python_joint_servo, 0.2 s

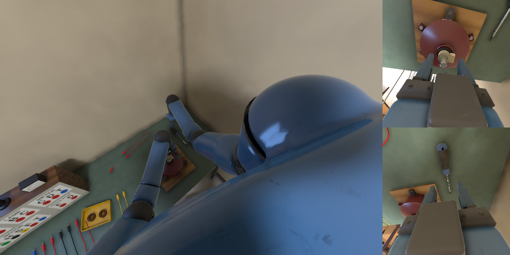R joints 12 31 57 0 -89 -13, 605 -325 151, 0 0 -100, 2 -100 0, 52. L joints -46 26 67 0 -93 48, 435 -153 155, 0 0 -100, 3 -100 0, 60. Torso joints 826. Base. Camera 86 -45 960, 44 -35 -83, -62 -78 0
right.servo_j([0.206, 0.546, 1.000, 0.004, -1.547, -0.228])
right.gripper.move(0.052)
left.servo_j([-0.805, 0.452, 1.170, -0.002, -1.618, 0.831])
left.gripper.move(0.060)
torso.move(0.826)
base.move(0.000, 0.000, 0.000)

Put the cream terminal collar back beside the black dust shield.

left.servo_j([-0.796, 0.425, 1.324, -0.001, -1.745, 0.822])
left.gripper.move(0.039)
